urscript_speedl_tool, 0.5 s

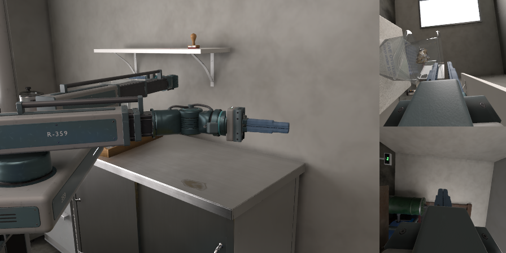R 220 201 781, 92 0 -39, 0 -100 0, 0. L -326 202 1878, -97 0 25, 0 -100 0, 23. Camera 563, 0 24 97, 100 2 0

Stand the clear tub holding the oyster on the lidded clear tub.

speedl(in_tool([0.000, 0.000, 0.000, 0.00, 0.00, 0.00]), a=5) # right
rq_move(239) # right
speedl(in_tool([0.003, 0.000, -0.001, 0.00, 0.00, 0.00]), a=5) # left
rq_move(183) # left
